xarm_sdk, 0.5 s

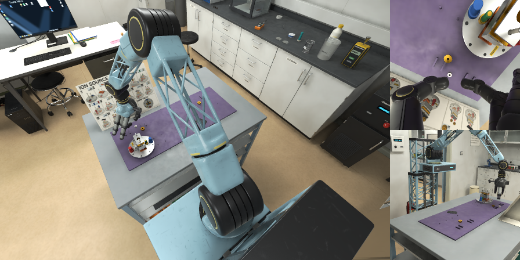R 781 58 84, -2 0 -100, -42 91 1, 23, tips 0 -24 158, 30 125 157, 0 22 160, -30 123 158. Base. Camera 1 159 913, 49 -36 -80, -59 -81 0
arm.set_servo_cartesian([780.6, 58.1, 83.5, 179.7, -0.9, -155.3])
arm.set_gripper_position(129)
arm.move_thumb(0.0, -24.3, 157.7)
arm.move_index(30.3, 124.6, 156.8)
arm.move_middle(0.0, 22.1, 160.2)
arm.move_ring(-30.3, 123.4, 158.2)
base.move(0.0, 0.0, 0.0)

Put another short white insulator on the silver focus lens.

arm.set_servo_cartesian([806.5, 53.0, 56.1, 180.0, 0.0, -148.2])
arm.set_gripper_position(130)
arm.move_thumb(0.0, -24.5, 157.6)
arm.move_index(30.3, 124.2, 156.8)
arm.move_middle(0.0, 22.0, 160.1)
arm.move_ring(-30.3, 125.1, 156.6)
